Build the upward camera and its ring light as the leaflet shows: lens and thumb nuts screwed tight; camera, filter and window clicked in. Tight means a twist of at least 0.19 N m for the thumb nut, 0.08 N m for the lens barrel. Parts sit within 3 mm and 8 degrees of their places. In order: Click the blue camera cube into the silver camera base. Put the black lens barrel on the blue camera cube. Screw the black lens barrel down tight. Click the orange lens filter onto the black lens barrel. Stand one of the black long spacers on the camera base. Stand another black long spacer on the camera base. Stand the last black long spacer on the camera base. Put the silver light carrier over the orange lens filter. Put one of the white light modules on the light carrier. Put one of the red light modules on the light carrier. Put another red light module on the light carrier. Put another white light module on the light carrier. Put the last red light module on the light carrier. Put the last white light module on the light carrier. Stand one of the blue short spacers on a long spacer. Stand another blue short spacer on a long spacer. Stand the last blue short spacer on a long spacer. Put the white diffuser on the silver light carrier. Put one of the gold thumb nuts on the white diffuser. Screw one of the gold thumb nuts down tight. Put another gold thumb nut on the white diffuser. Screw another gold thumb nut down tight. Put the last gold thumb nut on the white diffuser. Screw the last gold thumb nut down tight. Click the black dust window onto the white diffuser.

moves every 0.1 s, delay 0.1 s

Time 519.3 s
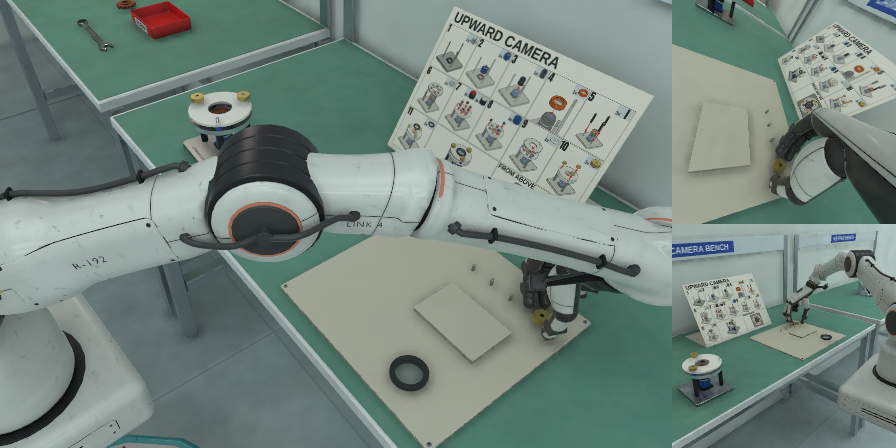C542 R576674388499600500499500600036t521538677i533595678m509595678r486557593l470555584e482586353

hold
Rt500506500i500495500m500495500
Rt500506500i500495500m500495500
Rt500506499i500495500m500495500
Rt500506499i500495500m500495500
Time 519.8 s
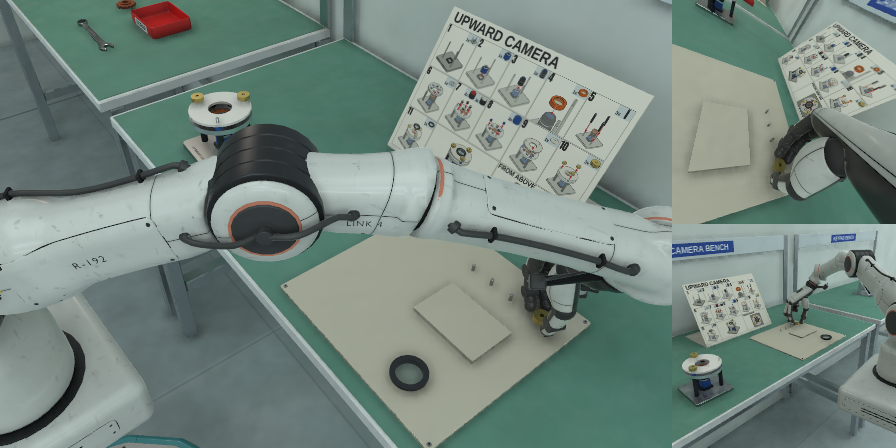C542 R576674388499600500499500600020t521545677i533587678m509587678r486557593l470555584e482586353

Rt500501500i500495500m500495500
Rt500502499i500499499m500500499
Rt501507498i500498499m500499499r500500497l500500498
Rt501508498r500500496l501500496
Ri499497499m500498499r500500496l501501496
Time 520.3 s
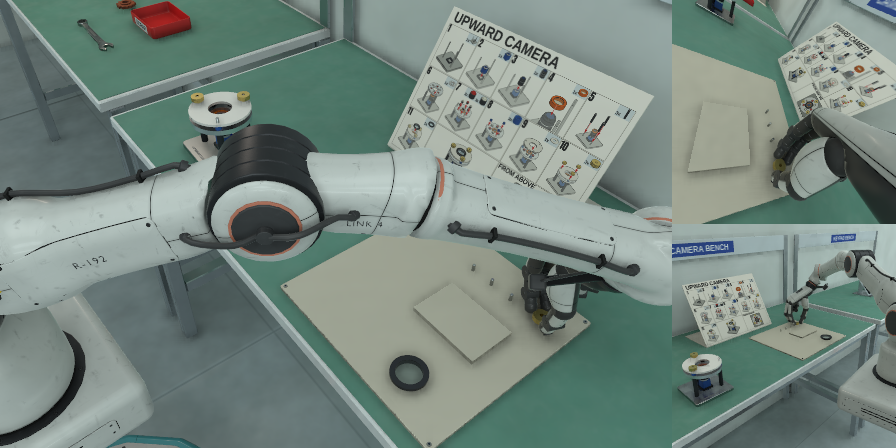C542 R576674388499600500499500600017t521547676i534585678m509586678r486557591l470556582e482586353

Rm500497499r500500496l501501496
Rr500500496l501501497
Rr500501496l500501497
Rr500501496l500501497
R499496500
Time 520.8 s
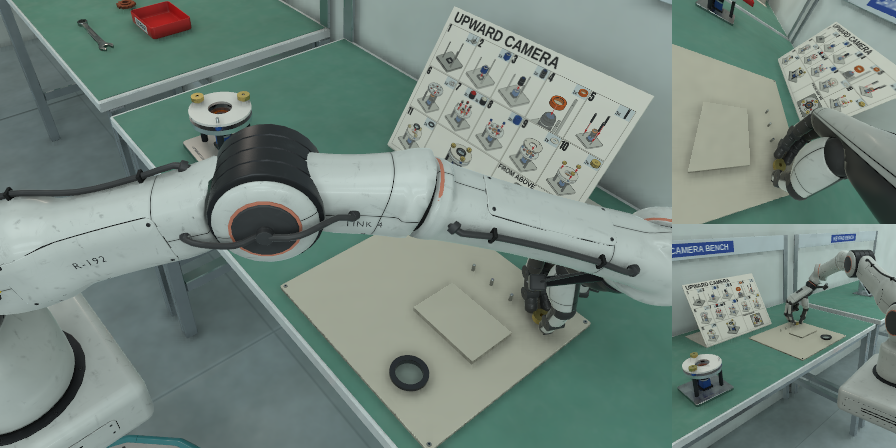C542 R576674388499600500499500600017t521547676i534586678m509585678r486558584l470557576e482586353

R499491500r499501498l500501498
R496483502
R491476506500499500500r499502498
R483477513500495500500
R473484520500490500500
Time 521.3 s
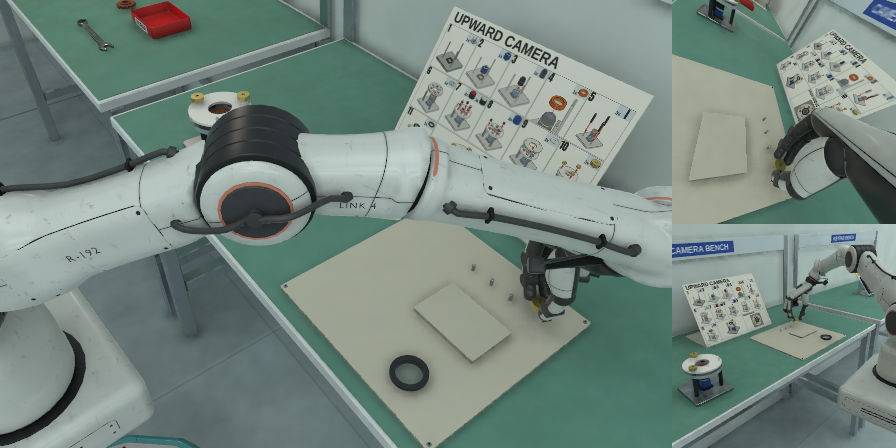C542 R572666391500600500496500600017t521547676i534586678m509585678r485559582l469559574e479579354

R464490527500487500500
R458490531500486501500
R456490533500485501500
R455490533500485501500
R455490533500485501500
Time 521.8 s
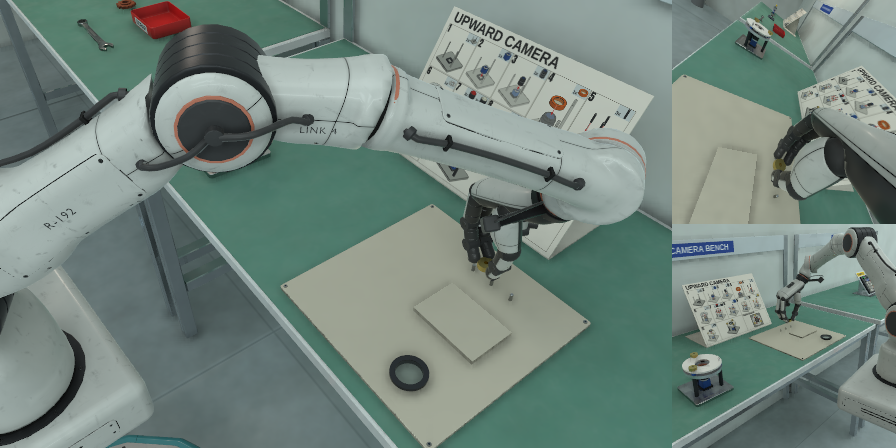C542 R550661407501600500470500595017t521547676i534586678m509585678r485560582l469559574e469563362

R455490533500484502500
R454490534500484502500
R456491533500485502500
R455490533500485501500
R455491533500485501500
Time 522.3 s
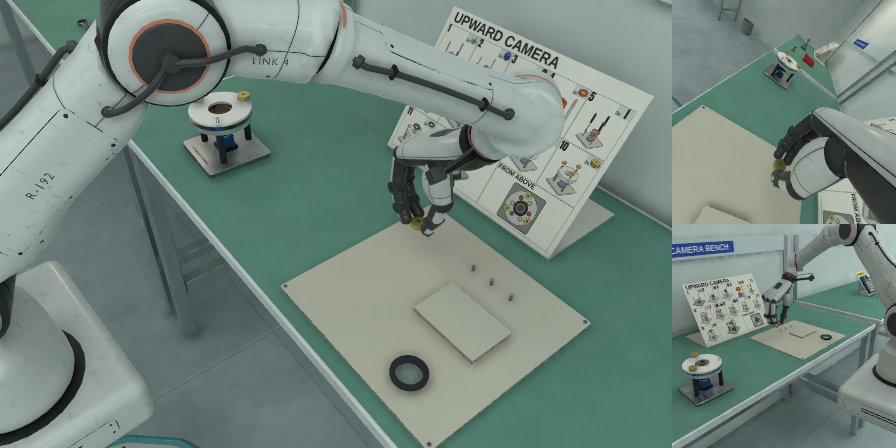C542 R526656426501600500443501582017t521547676i534586678m509585678r485560582l469559574e458554371

R455490534500485502500
R455490534500485502500
R455490533500485501500
R455490533500485501500
R455491533500484502500
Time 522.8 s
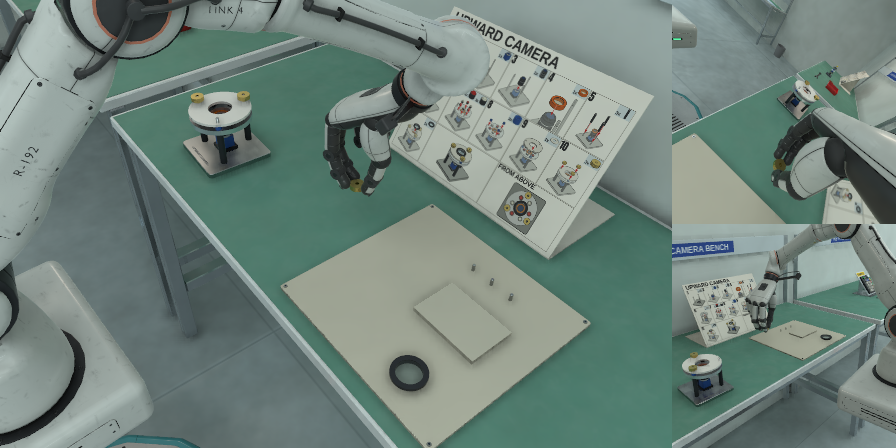C542 R502651444501600500422501563017t521547676i534586678m509585678r485560582l469559574e448548380

R456491534500484502500
R456491534500485501500
R456490533500486501500
R455490533501485501500
R456491532501485501500
